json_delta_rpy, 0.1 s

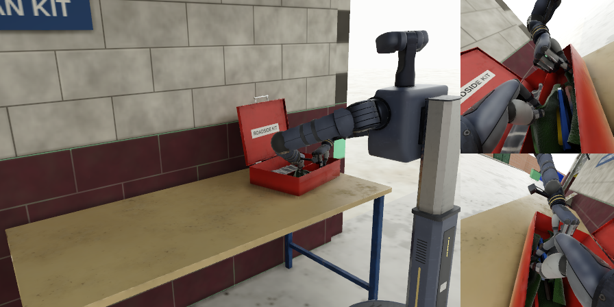R 560 -116 83, -24 21 -95, -1 97 22, 0, tips 15 41 125, 22 55 126, 7 45 63, -10 43 56, -22 42 51. L 616 -3 85, 33 -33 -88, -48 74 -46, 0, tips 15 -39 125, 17 -53 126, 6 -45 63, -10 -43 56, -22 -42 51. Base. Camera -775 1375 697, 80 -54 -25, -56 -82 -4

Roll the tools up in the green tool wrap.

{"right": {"grip": 0.01}, "left": {"position": {"x": -1.9, "y": 0.1, "z": 2.4}, "rotation": {"roll": -0.5, "pitch": 1.1, "yaw": -0.4}}}
